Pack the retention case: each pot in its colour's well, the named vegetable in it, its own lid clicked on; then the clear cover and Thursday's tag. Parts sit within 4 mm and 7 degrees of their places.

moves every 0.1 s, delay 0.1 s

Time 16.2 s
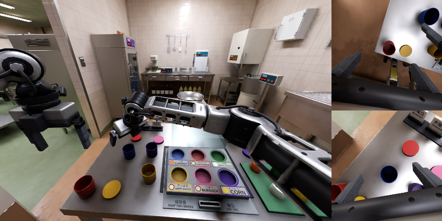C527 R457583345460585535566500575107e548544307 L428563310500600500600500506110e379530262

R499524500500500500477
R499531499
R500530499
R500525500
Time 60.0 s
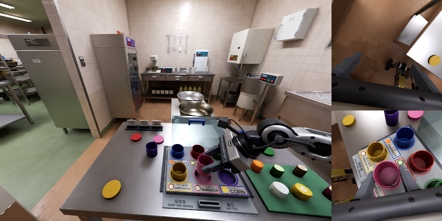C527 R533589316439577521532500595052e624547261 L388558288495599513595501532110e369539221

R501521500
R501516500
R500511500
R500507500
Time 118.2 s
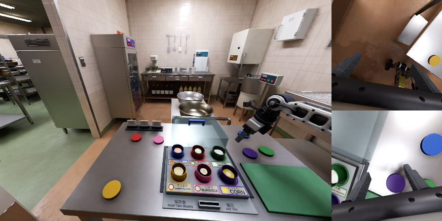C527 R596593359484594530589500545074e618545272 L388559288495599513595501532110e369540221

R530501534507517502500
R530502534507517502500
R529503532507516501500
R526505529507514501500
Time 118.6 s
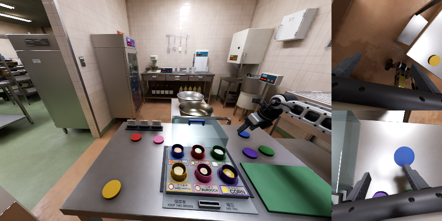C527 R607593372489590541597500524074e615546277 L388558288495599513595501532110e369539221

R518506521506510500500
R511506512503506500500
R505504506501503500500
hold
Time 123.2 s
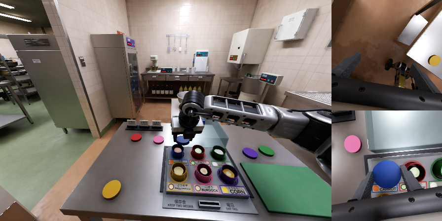C527 R516587344498594535600499507058e585542301 L388559288495599513595501532110e369539221

R492502497
R498501499
hold
hold
R500503500
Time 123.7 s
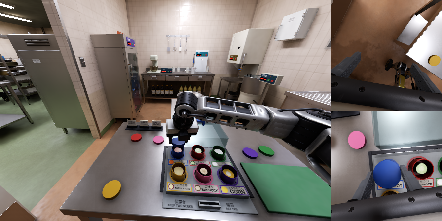C527 R513587343498594534600500507058e583542302 L388559288495599513595501532110e369539221

R500507501
R500511502
R499513502
R499511502
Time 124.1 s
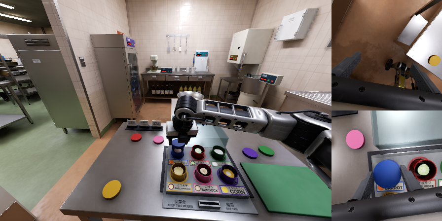C527 R513591343498594534600500507058e583544302 L388559288495599513595501532110e369539221

R500507501
R500504501
R500503500
R500502498
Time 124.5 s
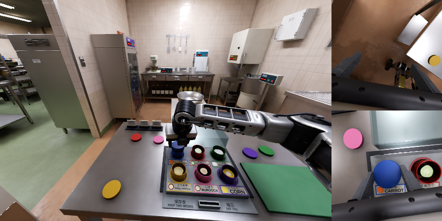C527 R513594344498594534600500507058e583545302 L388559288495599513595501532110e369539221

R500501497
R501500497
R501500496
R500501497503500500500
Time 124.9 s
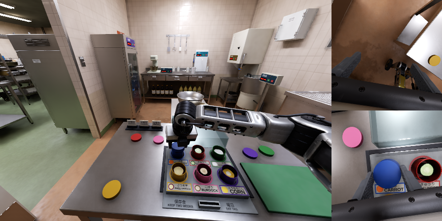C527 R513594342498594535600500507058e583546302 L388559288495599513595501532110e369539221

R500502499506500501500
R500502500506500501500
R500503500506500500500
R499503500507500500500
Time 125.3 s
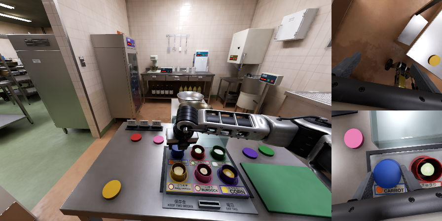C527 R513595342497591542600500507058e585547301 L388559288495599513595501532110e369539221

R500503501508500501500
R500502501506499501500
hold
hold
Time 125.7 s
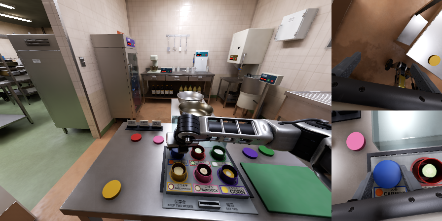C527 R513596342496586550600500508058e586548300 L388559288495599513595501532110e369539221

hold
R500503500
R500507500
R500509500
R500512499
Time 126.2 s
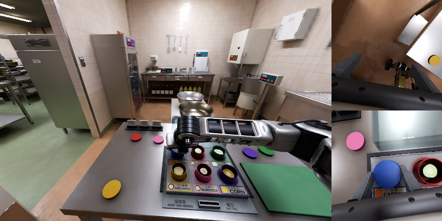C527 R513597343496586551600500508058e586549301 L388559288495599513595501532110e369539221

R500514499
R501516499
hold
hold
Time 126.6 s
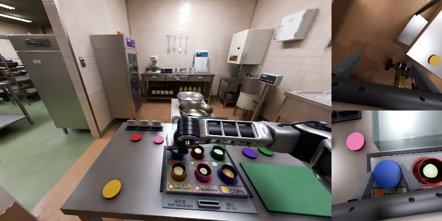C527 R513597343496585552600500508058e586549301 L388559288495599514595501532110e369540222

R500509500
R500504500497500500511
R500503500
R500502500
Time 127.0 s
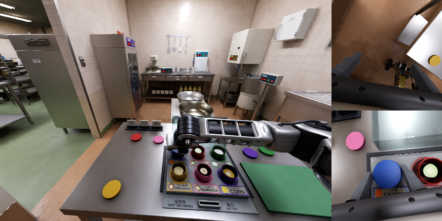C527 R513597342496586551600500508069e586549300 L388559288495599513595501532110e369539221

hold
hold
hold
R500492500
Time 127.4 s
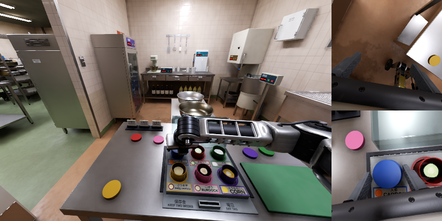C527 R513597342496586550600500508069e586549300 L388558288495599513595501532110e369539221

R501484500
R505473500e502483500
R512467501499500499505
R529478502496500499500
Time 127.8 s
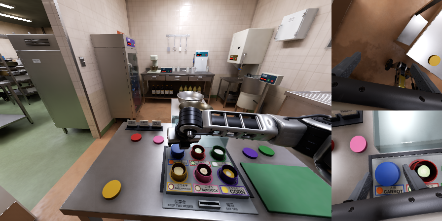C527 R515588342496586550600500508071e587545300 L388559288495599513595501532110e369539221

R546494503493500500500
R554503504492501500500
R554506504493500499500
R553506504493500499500
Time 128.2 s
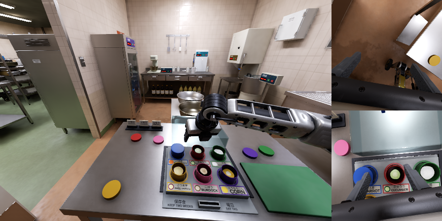C527 R534586344497591541600500507074e600542293 L388558288495599513595501532110e369539221

R554506504492500499500
R554506504492500499500
R553506504493500499500
R553506503493500499500e516496480
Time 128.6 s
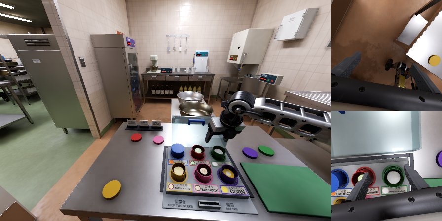C527 R561589345498596529600500508074e614543279 L388559288495599513595501532110e369539221

R554506503493500499500
R554505504493500499500
R554506503492500499500
R553506503492500499500
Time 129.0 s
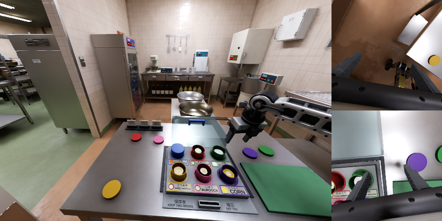C527 R585591347498598518600500508074e618542272 L388559288495599513595501532110e369539221

R553506504493500499500
R553506504493500499500
R553506503493500499500
R550507503493500499500
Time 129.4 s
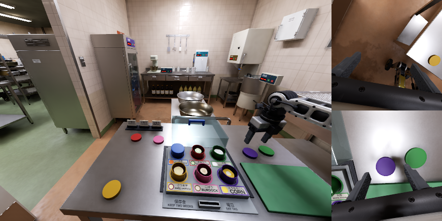C527 R609594348499600507600501508074e618543273 L388559288495599513595501532110e369539221

R545508503494500499500
R532508503496500499500
R518508502498500499500
R508505501
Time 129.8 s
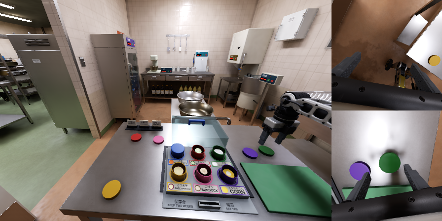C527 R623597349499600500600501508074e615543277 L388559288495599513595501532110e369539221

hold
hold
hold
R500507500
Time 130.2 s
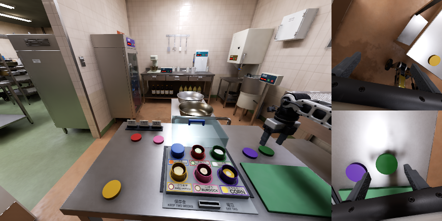C527 R624598349500600500600500508074e614543278 L388559288495599513595501532110e369539221

R500515500
R499522500
R499525501500501499500
R500520500
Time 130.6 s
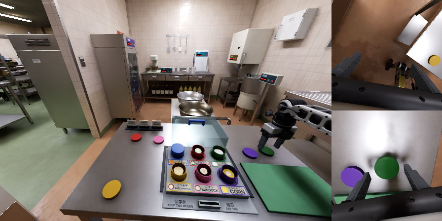C527 R624605349500600500600500508074e614545278 L388559288495599513595501532110e369539221

R501512500500500500500
R500506500
R500503500
R500501500
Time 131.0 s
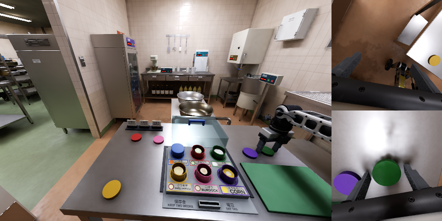C527 R624610349500600500600500507074e614548278 L388559288495599513595501532110e369539221

hold
R500500500500500500477
hold
hold
hold
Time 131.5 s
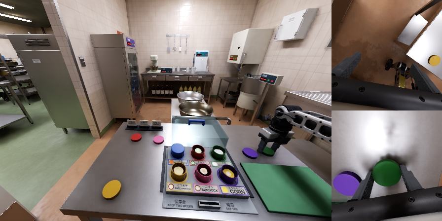C527 R624610349500600500600500507058e614548278 L388559288495599513595501532110e369539221

hold
R500500500500500500492
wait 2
R500493500
R497486500
R485479498499500500500
R472476495497500500500e503487496
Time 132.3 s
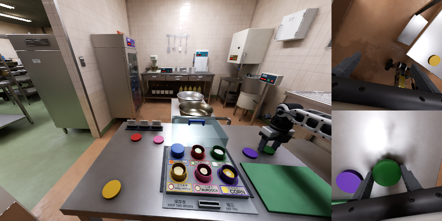C527 R623607349500600500600500507058e614547278 L388559288495599513595501532110e369539221

R460478493496500500500e501489499
R452483492496500500500
R449487492496500500500
R449488492496500500500
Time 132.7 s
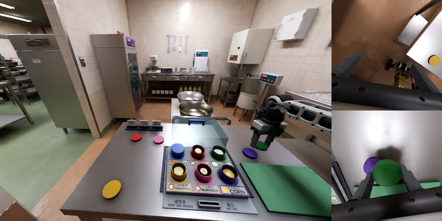C527 R607598347501600496600499507058e615543277 L388559288495599513595501532110e369539221

R449489492496500500500
R449489492495500500500
R449489492495500500500
R449489492496500500500
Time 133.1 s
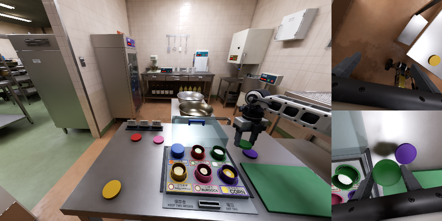C527 R582592343502599488600499507058e609542284 L388559288495599513595501532110e369539221

R452490492496500500500
R457492493496500500500
R469496495
R481499497499500500500
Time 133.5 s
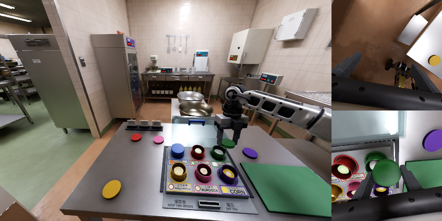C527 R563588340502599483600499507058e603541290 L388559288495599513595501532110e369539221

R492500498
hold
R500501500
hold
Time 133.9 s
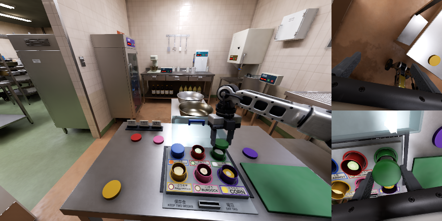C527 R558588339502598483600499507058e601541292 L388559288495599513595501532110e369539221

hold
hold
R501506501
R501513502
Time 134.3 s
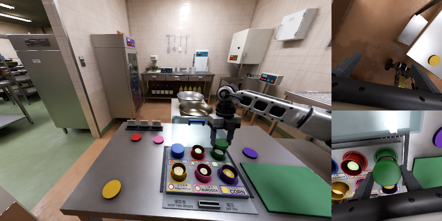C527 R558589339502598483600499507058e601542292 L388559288495599513595501532110e369539221

R500515502
R500512502500500501500
R500508501
R500504501
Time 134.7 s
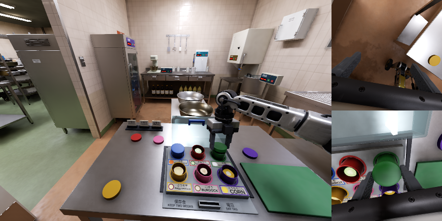C527 R558594340501598482600500507058e601544292 L388559288495599513595501532110e369539221

R500502499
R500501497
R500500496e502496499
R500500496
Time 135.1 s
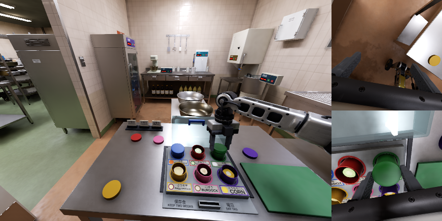C527 R558595339501598482600500507058e601544291 L388559288495599513595501532110e369539221

R500500498503500500500
R500502499506500500500
R500503500506500501500
R500503500506500501500
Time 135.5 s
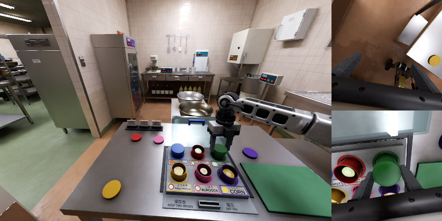C527 R558596338501599489600500507058e604544289 L388559288495599513595501532110e369539221

R500503501507500501500
R500503502508500501500
R500502501506500500500
hold
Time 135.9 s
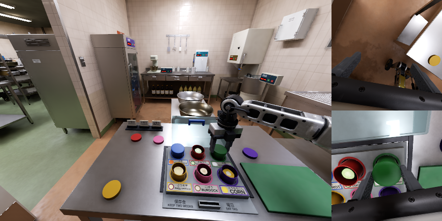C527 R558597339500600500600500507058e607544286 L388559288495599513595501532110e369539221

hold
hold
R500504500
R500507500
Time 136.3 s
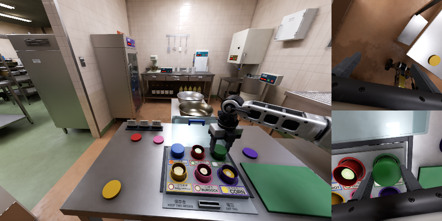C527 R558597339500600500600500507058e607544286 L388559288495599513595501532110e369539221

R500508500
R500511499
R500513499
R500515499
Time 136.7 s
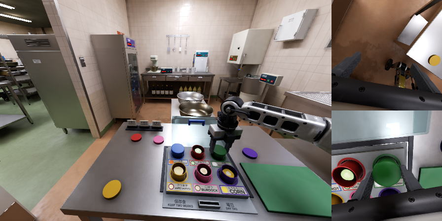C527 R558598339500600501600500507058e607545286 L388559288495599514595501532110e369540222

hold
hold
R501508500
R501503500499499500511
R500502500
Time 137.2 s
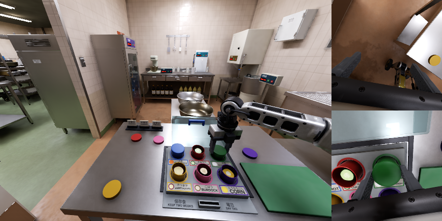C527 R558598339500600500600500507058e607545286 L388559288495599513595501532110e369540221

R500502500500500500500
hold
R500499500
hold
hold
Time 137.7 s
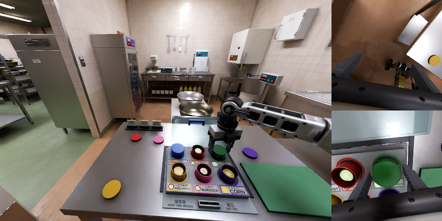C527 R558599339500600500600500508069e607545286 L388559288495599513595501532110e369539221

R500493500
R499484500
R496473499500499500500
R489467497500498500505
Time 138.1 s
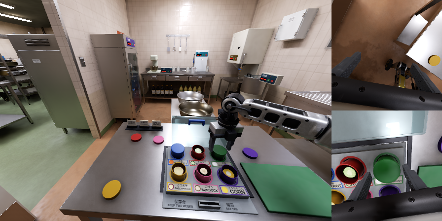C527 R558594339500600500600500508069e607544286 L388559288495599513595501532110e369539221

R473477491501494500500
R457492487501491500500
R449501485501489500500
R448504484501489501500
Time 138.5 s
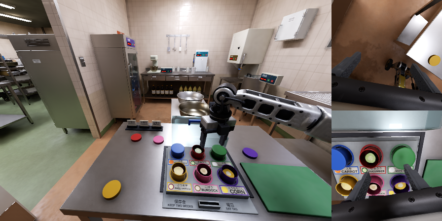C527 R544586335500600501598499518074e603540290 L388559288495599513595501532110e369539221

R448506484501489501500e473499519
R449506484501489501500
R448505484502489501500
R449505484502489501500
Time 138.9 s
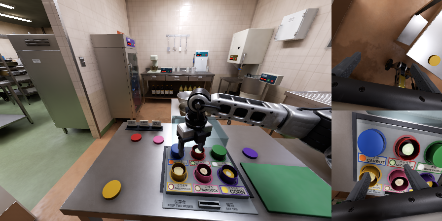C527 R518588327499600504593500536074e586541301 L388559288495599513595501532110e369539221

R449505484501489501500
R449505484501489501500
R448505484501489501500
R449505485501489501500
